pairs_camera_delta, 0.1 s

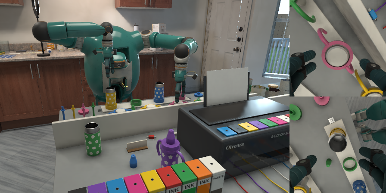R -199 -131 1134, 0 94 35, 0 -35 94, 73, tips 0 -46 146, 12 45 147, -12 45 146. L 178 3 1046, 0 94 34, -35 32 -88, 76, tips 0 47 145, 12 -46 146, -12 -46 147. Base. Camera 491, 0 -94 -35

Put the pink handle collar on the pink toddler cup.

R: position x=+0 y=+0 z=+0 grip=+1 thumb thumb_x=+0 thumb_y=+0 thumb_z=+0 index index_x=+0 index_y=+1 index_z=+0 middle middle_x=+0 middle_y=+0 middle_z=+0 | L: position x=-1 y=+21 z=+8 grip=+1 thumb thumb_x=+0 thumb_y=+0 thumb_z=+0 index index_x=+0 index_y=+0 index_z=+0 middle middle_x=+0 middle_y=+0 middle_z=-1
